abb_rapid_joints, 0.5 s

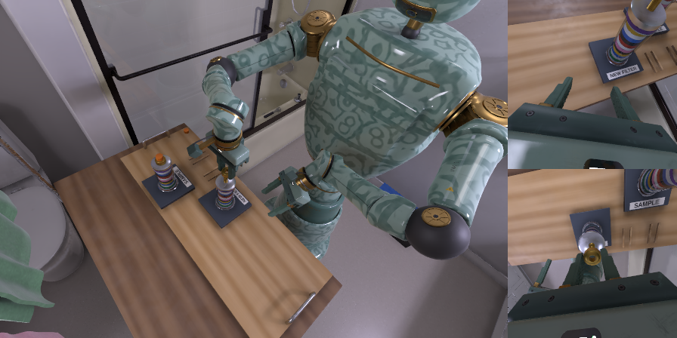R joints 71 26 -61 96 125 -140 -69, 480 -130 1044, -1 1 -100, 8 -100 -1, 30. L joints 89 15 -122 122 44 -82 -54, 401 -14 939, 60 -32 -74, -49 -87 -2, 71. Torso joints 389. Base. Camera 734 177 1597, -46 -38 -80, -74 67 11
T_ROB_R: MoveAbsJ [71.4,26.5,-60.9,96.0,124.6,-140.1,-69.4], vmax, fine, tool0;
T_ROB_R: g_MoveTo 30.4;
T_ROB_L: MoveAbsJ [89.3,14.8,-122.1,121.5,43.7,-81.8,-54.2], vmax, fine, tool0;
T_ROB_L: g_MoveTo 71.2;
Set_torso [389.3];
Set_base [0.0,0.0,0.0];

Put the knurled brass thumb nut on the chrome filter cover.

T_ROB_R: MoveAbsJ [69.5,25.6,-59.9,94.6,121.7,-139.5,-71.4], vmax, fine, tool0;
T_ROB_R: g_MoveTo 23.4;
Set_base [0.1,-0.1,0.0];
